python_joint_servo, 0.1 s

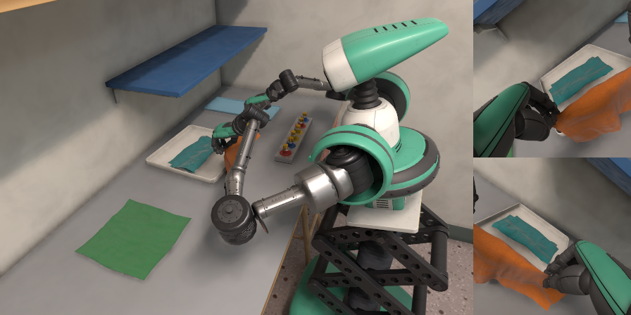R joints 75 54 -51 134 47 -87 64, 504 -121 144, 15 11 -98, 99 5 15, 0, tips 15 39 126, 22 54 127, 4 53 128, -12 47 121, -28 49 109. L joints 80 46 -58 131 42 -90 68, 505 71 143, 17 -11 -98, -98 8 -18, 0, tips 15 -53 119, 23 -59 126, 4 -57 125, -12 -51 122, -28 -54 109. Torso joints 150. Base. Camera -2 900 760, 41 -72 -56, -88 -46 -5
right.servo_j([1.301, 0.948, -0.885, 2.331, 0.815, -1.527, 1.120])
right.gripper.move(0.000)
right.move_thumb(0.015, 0.039, 0.126)
right.move_index(0.022, 0.054, 0.127)
right.move_middle(0.004, 0.053, 0.128)
right.move_ring(-0.012, 0.047, 0.121)
right.move_little(-0.028, 0.049, 0.109)
left.servo_j([1.401, 0.804, -1.020, 2.295, 0.741, -1.570, 1.194])
left.gripper.move(0.000)
left.move_thumb(0.015, -0.053, 0.119)
left.move_index(0.023, -0.059, 0.126)
left.move_middle(0.004, -0.057, 0.125)
left.move_ring(-0.012, -0.051, 0.122)
left.move_little(-0.028, -0.054, 0.109)
torso.move(0.150)
base.move(0.000, 0.000, 0.000)

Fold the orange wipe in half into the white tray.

right.servo_j([1.289, 0.935, -0.896, 2.284, 0.781, -1.481, 1.098])
right.move_thumb(0.017, 0.065, 0.117)
right.move_index(0.020, 0.040, 0.121)
right.move_middle(0.005, 0.042, 0.122)
right.move_ring(-0.012, 0.048, 0.121)
left.servo_j([1.391, 0.793, -1.030, 2.245, 0.713, -1.526, 1.171])
left.move_thumb(0.022, -0.086, 0.092)
left.move_index(0.019, -0.029, 0.109)
left.move_middle(0.005, -0.042, 0.118)
left.move_little(-0.028, -0.055, 0.109)
